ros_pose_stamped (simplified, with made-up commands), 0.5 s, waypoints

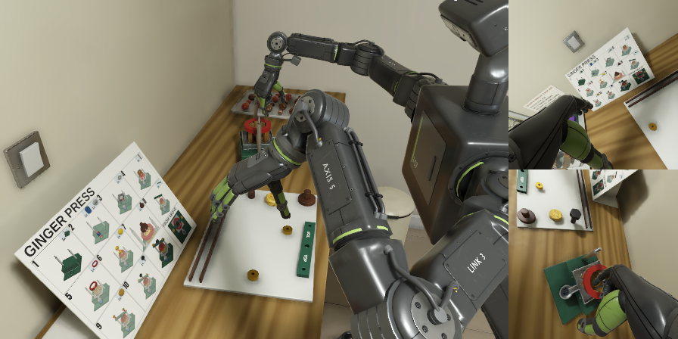R 452 -539 195, -28 -30 -91, 68 61 -41, 46, tips 15 5 124, 16 88 125, 6 43 74, -10 40 66, -22 39 59. L 449 194 307, 0 0 -100, -100 0 0, 96, tips 15 12 123, 21 -106 124, 4 -106 125, -13 -107 122, -28 -104 102. Base. Camera 385 726 736, 9 -84 -54, -99 -11 -1
right_pose: {position: {x: 0.4520, y: -0.5388, z: 0.1951}, orientation: {x: -0.394, y: -0.894, z: 0.201, w: 0.070}}
right_gripper: {position: 0.0456}
right_thumb: {thumb_x: 0.0154, thumb_y: 0.0050, thumb_z: 0.1244}
right_index: {index_x: 0.0155, index_y: 0.0882, index_z: 0.1250}
right_middle: {middle_x: 0.0060, middle_y: 0.0432, middle_z: 0.0738}
right_ring: {ring_x: -0.0102, ring_y: 0.0405, ring_z: 0.0657}
right_little: {little_x: -0.0217, little_y: 0.0388, little_z: 0.0592}
left_pose: {position: {x: 0.4490, y: 0.1944, z: 0.3071}, orientation: {x: 0.707, y: -0.707, z: -0.001, w: 0.001}}
left_gripper: {position: 0.0960}
left_thumb: {thumb_x: 0.0150, thumb_y: 0.0120, thumb_z: 0.1231}
left_index: {index_x: 0.0211, index_y: -0.1056, index_z: 0.1242}
left_middle: {middle_x: 0.0040, middle_y: -0.1062, middle_z: 0.1253}
left_ring: {ring_x: -0.0126, ring_y: -0.1069, ring_z: 0.1215}
left_little: {little_x: -0.0282, little_y: -0.1044, little_z: 0.1022}
base: {forward: 0.0000, left: 0.0000, turn_left: 0.000}

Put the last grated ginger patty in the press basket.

right_pose: {position: {x: 0.4128, y: -0.4248, z: 0.1686}, orientation: {x: -0.628, y: -0.766, z: 0.135, w: 0.011}}
right_gripper: {position: 0.0424}
right_thumb: {thumb_x: 0.0154, thumb_y: 0.0071, thumb_z: 0.1244}
right_index: {index_x: 0.0155, index_y: 0.0857, index_z: 0.1251}
right_middle: {middle_x: 0.0060, middle_y: 0.0432, middle_z: 0.0739}
right_ring: {ring_x: -0.0102, ring_y: 0.0404, ring_z: 0.0657}
right_little: {little_x: -0.0214, little_y: 0.0388, little_z: 0.0592}
left_pose: {position: {x: 0.4485, y: 0.1949, z: 0.3073}, orientation: {x: 0.707, y: -0.707, z: -0.001, w: 0.001}}
